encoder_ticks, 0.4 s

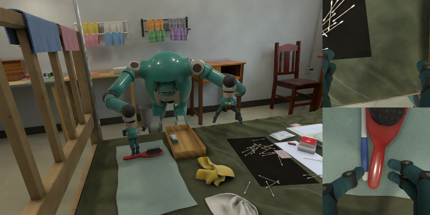R joints 94 43 -50 74 62 -91 13, 630 -148 54, 0 -1 -100, 85 53 0, 37, tips 0 -28 145, 12 26 146, -12 26 147. L joints 45 64 11 117 67 -115 122, 457 388 155, 0 0 -100, 0 -100 0, 126, tips 0 75 145, 12 -74 147, -12 -74 147. Torso joints 176. Base. Camera 1486 151 597, -94 -14 -32, -12 99 -6
3113,2539,1475,2891,2758,1017,2199,37,0,-28,145,12,26,146,-12,26,147,2557,2774,2174,3376,2814,738,3431,126,0,75,145,12,-74,147,-12,-74,147,176,0,0,2048

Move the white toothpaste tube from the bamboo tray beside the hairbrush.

3138,2554,1468,3014,2786,957,2216,106,0,-66,145,12,63,146,-12,64,147,2556,2774,2174,3376,2814,738,3431,126,0,75,145,12,-74,147,-12,-74,147,176,0,0,2048
